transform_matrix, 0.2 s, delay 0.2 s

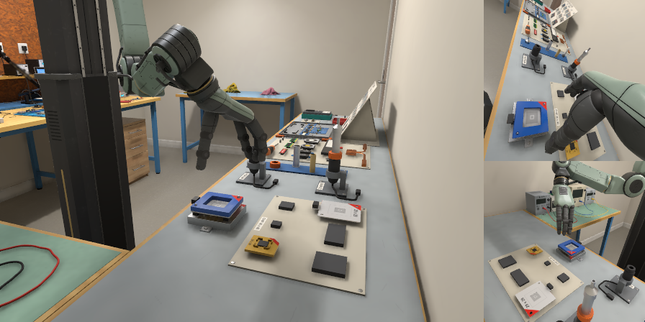R 498 -198 163, 0 0 -100, 53 85 0, 115, tips 20 -13 147, 27 123 150, 5 126 150, -17 126 146. Base. Camera 798 -861 381, -35 89 -30, 93 37 0
matrix: -0.850 0.527 0.000 0.498 0.527 0.850 0.000 -0.198 0.000 0.000 -1.000 0.163; gripper: 0.115; thumb: 0.020 -0.013 0.147; index: 0.027 0.123 0.150; middle: 0.005 0.126 0.150; ring: -0.017 0.126 0.146
base: 0.000 0.000 0.000

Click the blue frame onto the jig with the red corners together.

done
